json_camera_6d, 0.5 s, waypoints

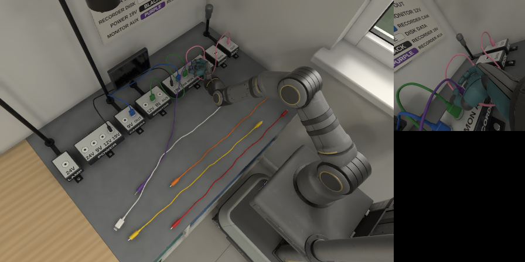R -28 -268 1009, -90 -30 30, 42 -76 50, 6, tips 14 26 91, 15 53 92, 5 37 62. Base. Camera 1655, 5 -44 -90
{"arm": {"position": [-0.028, -0.268, 1.009], "rotation": [-0.076, -0.578, -0.813, 0.420, -0.758, 0.500], "gripper": 0.006, "thumb": [0.014, 0.026, 0.091], "index": [0.015, 0.053, 0.092], "middle": [0.005, 0.037, 0.062]}, "base": [0.000, 0.000, 0.000]}

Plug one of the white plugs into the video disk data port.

{"arm": {"position": [-0.006, -0.265, 0.992], "rotation": [-0.081, -0.584, -0.807, 0.420, -0.755, 0.504], "gripper": 0.016, "thumb": [0.013, 0.019, 0.091], "index": [0.014, 0.059, 0.091], "middle": [0.005, 0.037, 0.063]}, "base": [0.000, 0.000, 0.000]}
